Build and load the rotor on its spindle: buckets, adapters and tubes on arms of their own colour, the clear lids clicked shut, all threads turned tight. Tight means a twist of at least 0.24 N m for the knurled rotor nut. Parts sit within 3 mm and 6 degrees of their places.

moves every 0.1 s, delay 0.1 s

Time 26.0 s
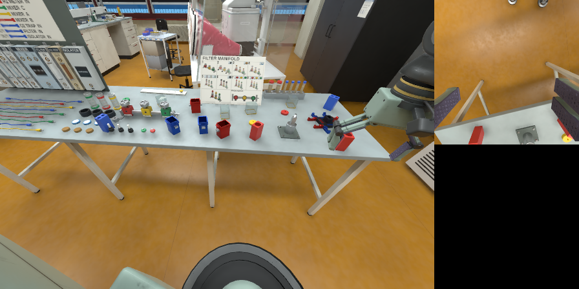C544 R590570316500600500407500536120e590544232 E521544

hold
B503500500
B510501499
B520503498
B531504497
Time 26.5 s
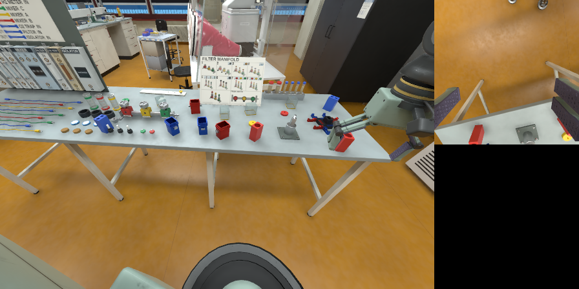C544 R590569316500600500407500536120e590544232 E521544

B541505496
B549506495
B557507494
B561508494
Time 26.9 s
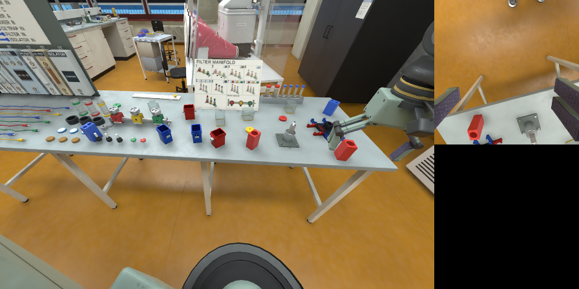C544 R590570316500600500407500536120e590544230 E521544

B566508493
B568508493
B570508493
B569509493
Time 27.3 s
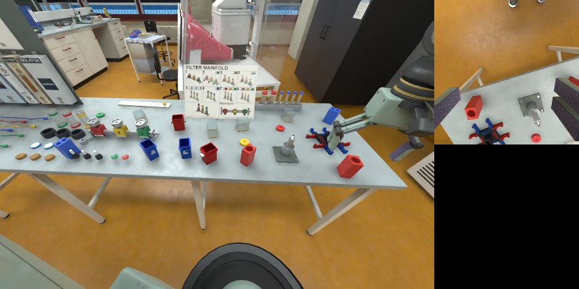C544 R590570316500600500407500536120e589544229 E521544

B567509493
B563508494
B558507494
B550506495
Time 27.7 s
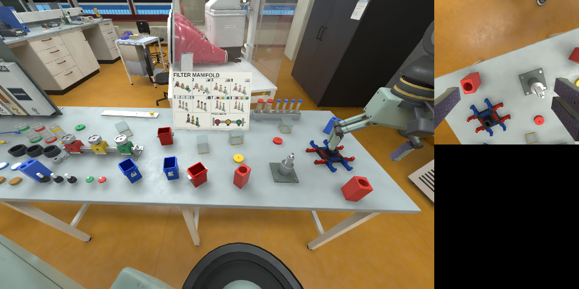C544 R590570316500600500407500536120e590544232 E521544

B542505496
B534504497
B525503497
B514502498
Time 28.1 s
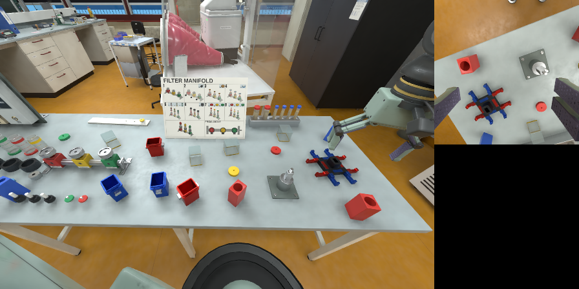C544 R590570316500600500407500536120e590544231 E521544

hold
hold
hold
hold
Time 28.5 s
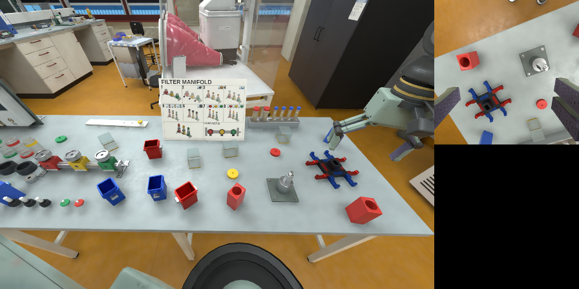C544 R590570316500600500407500536120e590544233 E521544

hold
R507508507500499500460
R514517515500497500460
R521526523500494500460e504505515
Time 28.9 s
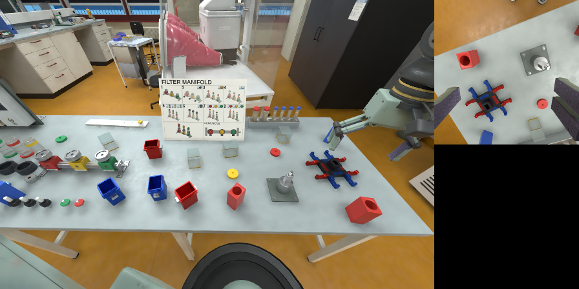C544 R591571317500600500406500535119e591544233 E521544

R526531528500491500460e503502518
R529532529500488500460e505509522
R530535531501487499460e507517526
R530536531501486499466e507521528
